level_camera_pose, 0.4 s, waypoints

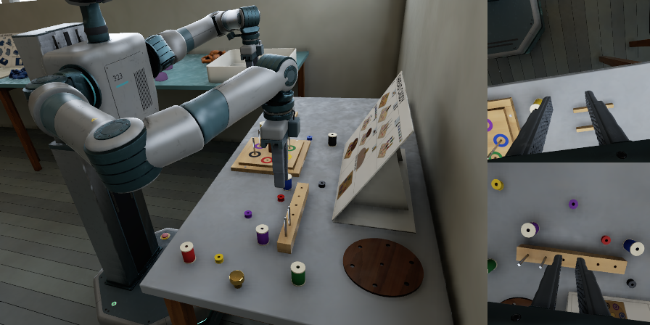R 47 453 689, 0 100 1, 33 -1 95, 22. L 2 421 1337, 0 100 -1, 33 0 94, 52. Base. Camera 583, -5 50 86, 100 10 0
R512613422500600501533499595022 L501605584500600499533500594052 B500500500

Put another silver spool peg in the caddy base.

R514618409500600500533500595022
